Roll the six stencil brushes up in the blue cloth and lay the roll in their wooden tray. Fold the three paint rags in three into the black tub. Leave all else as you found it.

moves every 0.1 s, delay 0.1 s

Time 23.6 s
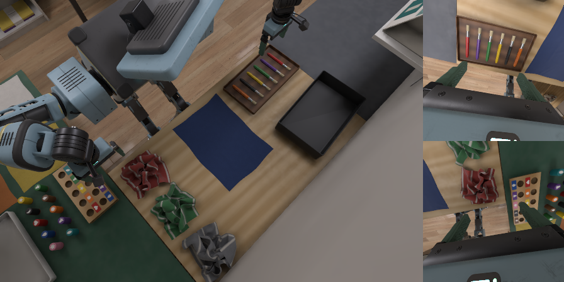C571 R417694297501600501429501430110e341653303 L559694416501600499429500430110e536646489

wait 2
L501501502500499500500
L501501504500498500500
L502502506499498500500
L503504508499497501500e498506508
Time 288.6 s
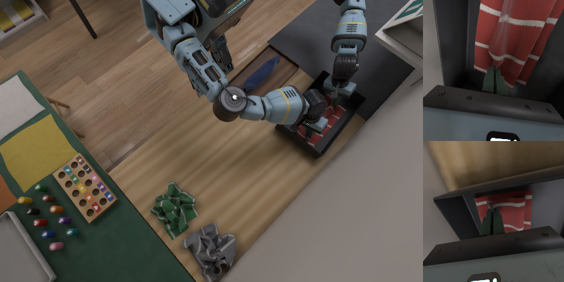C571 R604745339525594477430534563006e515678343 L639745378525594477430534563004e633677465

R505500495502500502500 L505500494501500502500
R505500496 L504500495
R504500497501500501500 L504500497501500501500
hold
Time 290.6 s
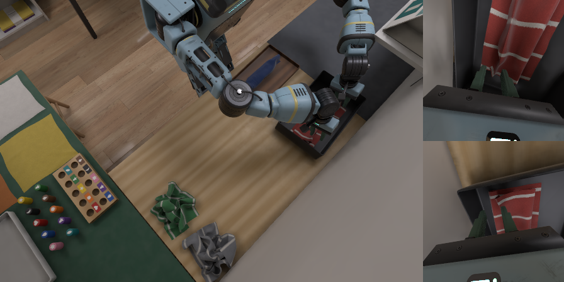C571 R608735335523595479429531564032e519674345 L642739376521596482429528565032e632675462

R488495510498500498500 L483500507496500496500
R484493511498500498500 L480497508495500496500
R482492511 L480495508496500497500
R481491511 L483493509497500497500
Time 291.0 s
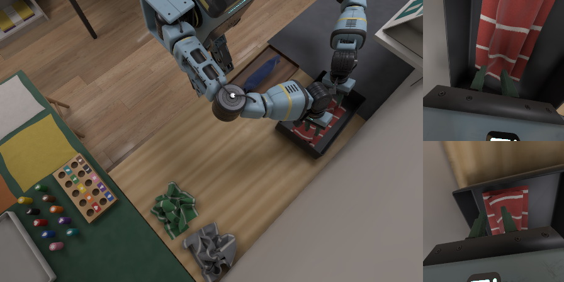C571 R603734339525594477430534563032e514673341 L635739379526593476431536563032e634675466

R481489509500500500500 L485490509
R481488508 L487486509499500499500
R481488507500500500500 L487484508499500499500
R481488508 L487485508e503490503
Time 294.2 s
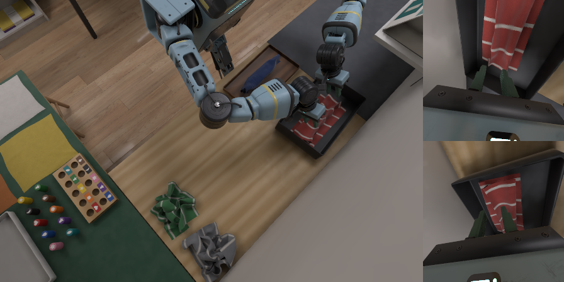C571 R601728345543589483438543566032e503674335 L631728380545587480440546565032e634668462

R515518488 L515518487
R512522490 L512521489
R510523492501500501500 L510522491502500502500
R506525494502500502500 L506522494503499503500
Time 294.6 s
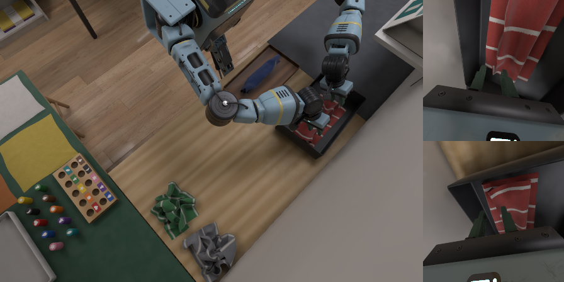C571 R607735341543589482438543566032e509678338 L637735375545587480440546565032e631671459

R503521497 L504518496503499503500
R501514499501500501500 L501513498
R500507500 L500506499500500501500
hold
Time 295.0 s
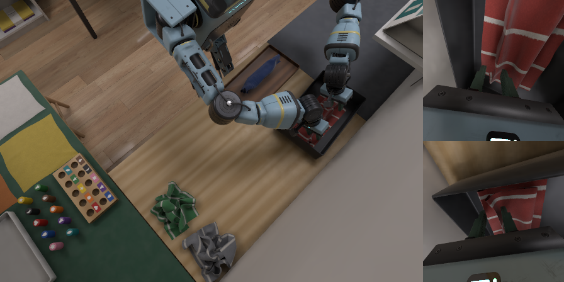C571 R609744339541590485437540567032e511682341 L639743373542589484437541566032e629676456

hold
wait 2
L500502500
R499501501 L500504500
hold
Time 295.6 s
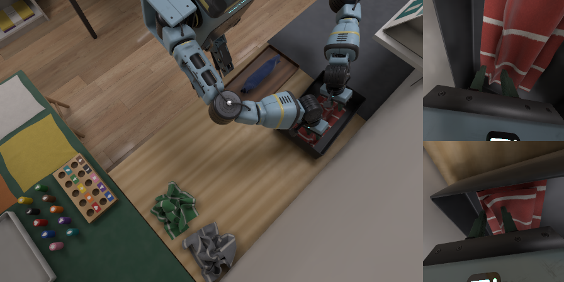C571 R609745339541590485437540567032e511683341 L639744373541590484437541566032e629676456

hold
hold
hold
R500500500500500500497 L500500500500500500497
hold
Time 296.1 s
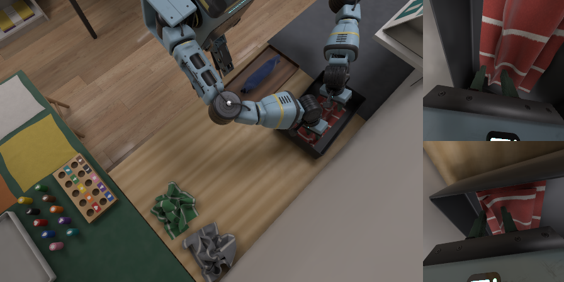C571 R609745339541590485437540567032e511683341 L639744373541590484437541566031e628677456

R500500500500500500497 L500500500500500500497
hold
R500500500500500500497 L501500500500500500497
hold
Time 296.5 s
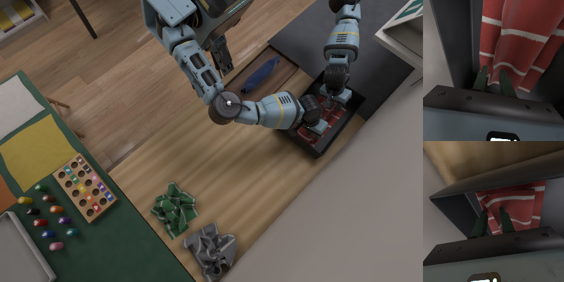C571 R609745339541590485437540567023e511683341 L639744373541590484437541566023e628677456

R500500500500500500497 L500500500500500500497
hold
R500500500500500500497 L500500500500500500497
hold
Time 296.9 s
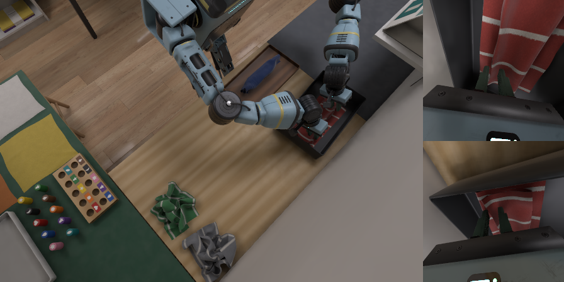C571 R609745339541590485437540567017e511683341 L639744373541590484437541566017e628677456

R500500500500500500497 L500500500500500500497
hold
R500500500500500500497 L500500500500500500497
hold
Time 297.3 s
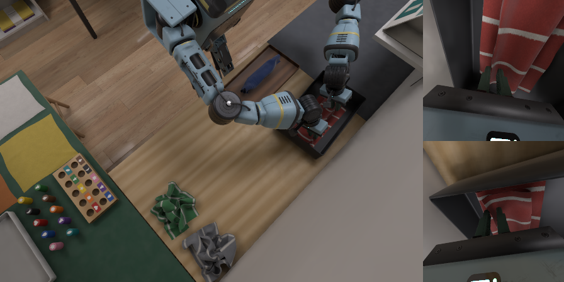C571 R609745339541590485437540567011e511683341 L639744373541590484437541566011e628677456

R500500500500500500497 L500500500500500500497
hold
R500500500500500500497 L500500500500500500497
hold
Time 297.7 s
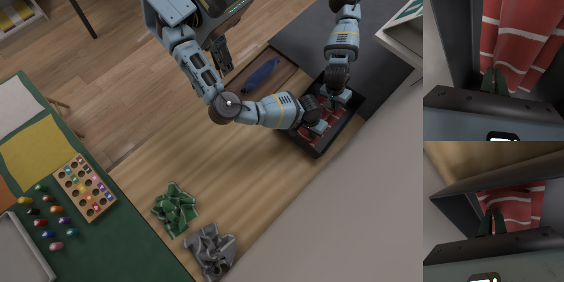C571 R609745339541590485437540567007e511683341 L639744373541590484437541566007e629677456

hold
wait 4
R500497501498500498500 L499497501499500498500
R499494501496501496500 L499494502496501496500
R498490502494502493500 L499492502494502494500
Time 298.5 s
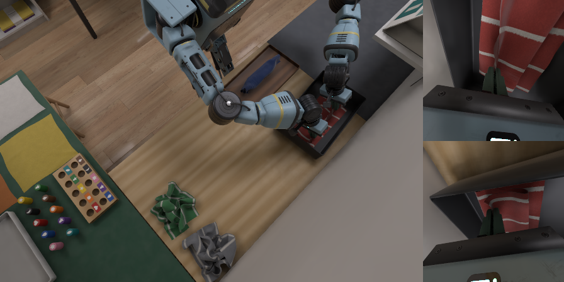C571 R609745340542589484437541566002e511683341 L639744373542589483438542566003e629676456

R498489502492502491500 L499491503493502492500e506494509
R498490502492502491500e491497493 L498490502492502491500
R498491502493502491500 L499491502492502491500
R499492502492502491500 L498493502492502492500
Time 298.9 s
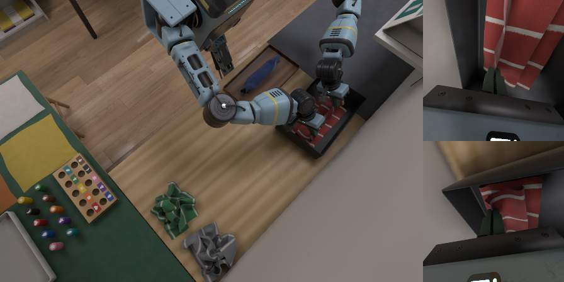C571 R608741340551582473445555563002e507682338 L638740374551581473445556563003e631675460

R499493501492502492500 L499493502492502492500
R499495502494502493500 L499496502494501493500
R499496501496501495500 L500498501496501495500
L500499500
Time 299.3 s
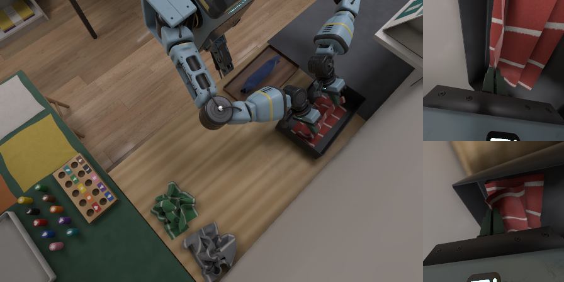C571 R607738341559573464453567558002e504683337 L638737375559572463454567558003e633675463

hold
hold
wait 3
R500501500
hold
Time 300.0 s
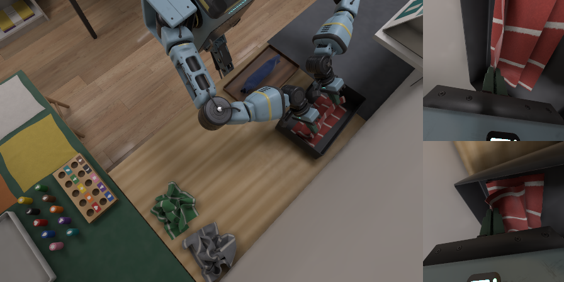C571 R607737341561570462455569556002e503684337 L638737375561569461456570556003e633676464

hold
hold
R502501499 L502501499
R503501497 L504501497
R505502495 L505502495
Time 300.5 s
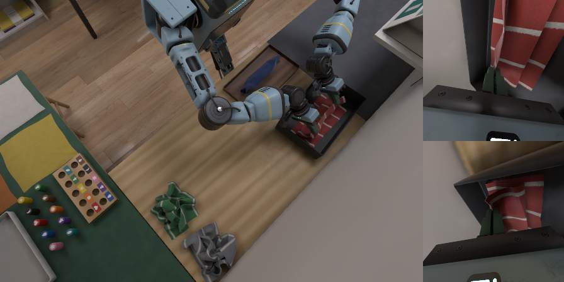C571 R607738341561570462455569556002e503684337 L638737375561569461456570556003e633676464

R506504493 L505503494
R506506494 L505506495
R505507496 L505507495
R503508498501500501500 L503509497501499501500
